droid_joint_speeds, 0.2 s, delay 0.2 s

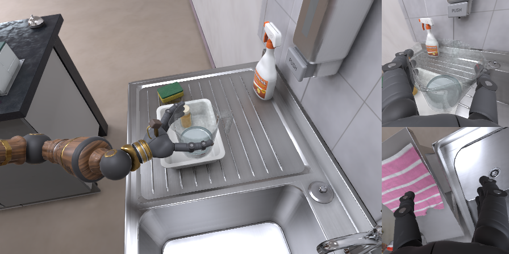R joints 53 0 62 0 -115 -90, 700 -236 1114, 0 0 -100, 0 100 0, 126, tips 0 -75 145, 23 74 147, 0 74 147, -23 74 147. L joints 1 41 113 150 64 -32, 596 568 1204, 70 70 -11, 69 -71 -15, 122, tips 0 72 146, 23 -69 147, 0 -68 148, -23 -66 148. Torso joints 907. Camera 710 144 1735, -17 61 -77, 98 17 -8

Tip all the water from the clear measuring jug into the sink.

[0.00, 0.00, 0.01, 0.00, 0.00, 0.00, 0.00, 0.000, 0.000, 0.000, 0.000, 0.000, 0.000, 0.000, 0.000, 0.000, 0.000, 0.000, 0.000, 0.26, -0.70, -0.04, -0.24, -0.30, -1.11, 0.15, 0.000, 0.000, 0.000, 0.000, 0.000, 0.000, 0.000, 0.000, 0.000, 0.000, 0.000, 0.000, 0.000]
